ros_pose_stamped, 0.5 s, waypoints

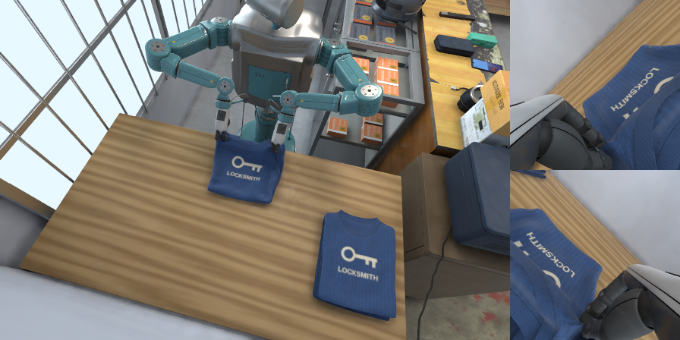R 470 -123 96, 5 0 -100, 100 1 5, 0, tips 12 39 125, 22 48 125, 2 51 124. L 469 107 96, 5 0 -100, -100 0 -5, 1, tips 15 -35 125, 21 -51 126, 3 -50 127. Base. Camera 1117 143 1045, -48 -9 -87, -25 97 4
right_pose: {position: {x: 0.4699, y: -0.1232, z: 0.0956}, orientation: {x: 0.704, y: 0.709, z: 0.017, w: 0.017}}
right_gripper: {position: 0.0000}
right_thumb: {thumb_x: 0.0117, thumb_y: 0.0395, thumb_z: 0.1246}
right_index: {index_x: 0.0218, index_y: 0.0481, index_z: 0.1249}
right_middle: {middle_x: 0.0015, middle_y: 0.0508, middle_z: 0.1240}
left_pose: {position: {x: 0.4691, y: 0.1075, z: 0.0956}, orientation: {x: -0.709, y: 0.705, z: -0.018, w: 0.018}}
left_gripper: {position: 0.0009}
left_thumb: {thumb_x: 0.0153, thumb_y: -0.0346, thumb_z: 0.1254}
left_index: {index_x: 0.0214, index_y: -0.0508, index_z: 0.1257}
left_middle: {middle_x: 0.0034, middle_y: -0.0502, middle_z: 0.1273}
base: {forward: 0.0000, left: 0.0000, turn_left: 0.000}

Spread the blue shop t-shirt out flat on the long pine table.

right_pose: {position: {x: 0.5118, y: -0.1225, z: 0.1394}, orientation: {x: 0.704, y: 0.709, z: 0.026, w: 0.024}}
right_thumb: {thumb_x: 0.0208, thumb_y: 0.0800, thumb_z: 0.1018}
right_index: {index_x: 0.0171, index_y: 0.0224, index_z: 0.1097}
right_middle: {middle_x: 0.0047, middle_y: 0.0395, middle_z: 0.1182}
left_pose: {position: {x: 0.5099, y: 0.1111, z: 0.1395}, orientation: {x: -0.709, y: 0.705, z: -0.023, w: 0.025}}
left_gripper: {position: 0.0000}
left_thumb: {thumb_x: 0.0212, thumb_y: -0.0780, thumb_z: 0.1017}
left_index: {index_x: 0.0184, index_y: -0.0241, index_z: 0.1106}
left_middle: {middle_x: 0.0057, middle_y: -0.0327, middle_z: 0.1170}
